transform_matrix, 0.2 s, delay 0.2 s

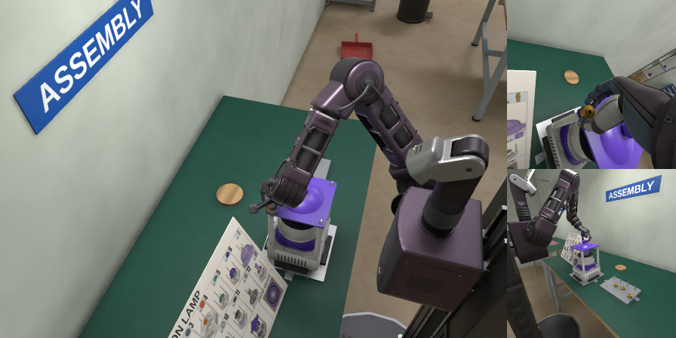R 413 -67 256, 0 0 -100, 56 -83 0, 26, tips 14 19 104, 20 56 105, 5 57 105, -8 35 48, -18 35 43. Base. Camera 220 554 1124, 24 -63 -74, -95 -32 -3
matrix: 0.828 0.560 -0.004 0.413 0.560 -0.828 -0.002 -0.067 -0.004 -0.001 -1.000 0.256; gripper: 0.026; thumb: 0.014 0.019 0.104; index: 0.020 0.056 0.105; middle: 0.005 0.057 0.105; ring: -0.008 0.035 0.048; little: -0.018 0.035 0.043
base: 0.000 0.000 0.000

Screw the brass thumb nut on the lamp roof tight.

matrix: 0.079 0.997 0.001 0.412 0.997 -0.079 -0.001 -0.065 -0.001 0.001 -1.000 0.257; gripper: 0.031; thumb: 0.013 0.017 0.104; index: 0.020 0.061 0.105; middle: 0.005 0.062 0.105; ring: -0.008 0.034 0.054; little: -0.018 0.033 0.049
